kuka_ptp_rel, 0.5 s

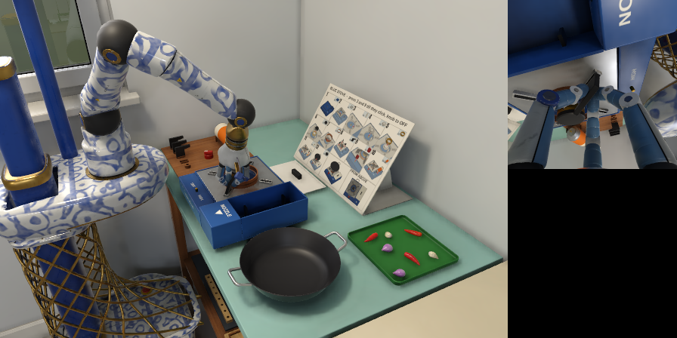R joints 78 40 47 110 -19 57 -160, 367 -209 112, -8 32 -94, -73 63 27, 3, tips 0 -14 147, 5 5 145, -6 4 145. Torso joints 524. Base. Camera 54 -1198 738, 32 81 -50, 92 -39 -5

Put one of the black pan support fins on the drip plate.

PTP_REL {A1 -1.77, A2 -9.18, A3 -1.20, A4 11.40, A5 -4.52, A6 -14.37, A7 7.43}
GRIP(0.0)
